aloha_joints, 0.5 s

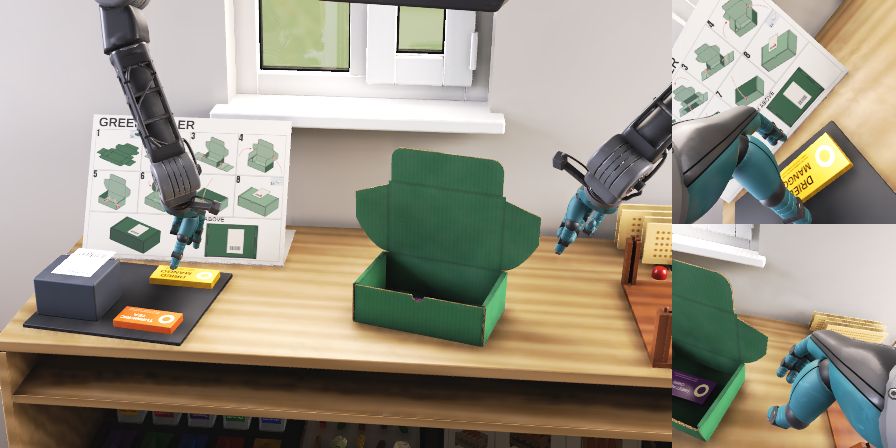R joints -64 72 -52 114 84 57 -19, -53 -278 204, 3 37 -93, 100 -7 0, 40, tips 15 20 124, 24 74 125, 6 74 125, -10 40 66. L joints -36 62 -71 91 -66 -65 138, -43 435 73, -3 23 -97, -99 -13 0, 92, tips 15 8 124, 24 -98 127, 6 -101 125, -10 -40 66. Torso joints 695. Base. Camera -1631 -410 867, 88 30 -38, 32 -95 1
[-0.628, 1.091, -1.240, 1.591, -1.144, -1.139, 2.402, 0.96, 0.015, 0.008, 0.124, 0.024, -0.098, 0.127, 0.006, -0.101, 0.125, -0.010, -0.040, 0.066, -1.121, 1.254, -0.902, 1.997, 1.458, 0.987, -0.339, 0.41, 0.015, 0.020, 0.124, 0.024, 0.074, 0.125, 0.006, 0.074, 0.125, -0.010, 0.040, 0.066, 0.695, 0.000, 0.000, 0.000]

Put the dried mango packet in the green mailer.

[-0.599, 1.029, -1.235, 1.503, -1.157, -1.101, 2.408, 0.76, 0.015, -0.005, 0.124, 0.024, -0.092, 0.126, 0.006, -0.089, 0.125, -0.010, -0.040, 0.066, -1.121, 1.255, -0.902, 1.996, 1.458, 0.987, -0.338, 0.41, 0.015, 0.020, 0.124, 0.024, 0.074, 0.125, 0.006, 0.074, 0.125, -0.010, 0.040, 0.066, 0.695, 0.000, 0.000, 0.000]
